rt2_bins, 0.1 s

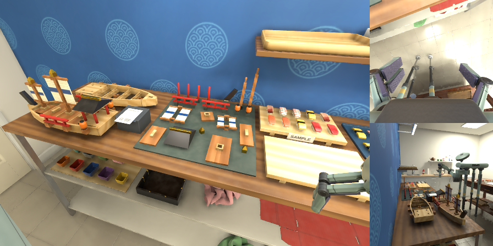R 521 -114 191, 0 0 -100, 0 -100 0, 120. Base. Head 35 35. Camera 229 49 505, 67 46 -58, 57 -82 0

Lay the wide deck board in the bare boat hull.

0 128 128 128 128 128 128 0 133 139 128 128 128
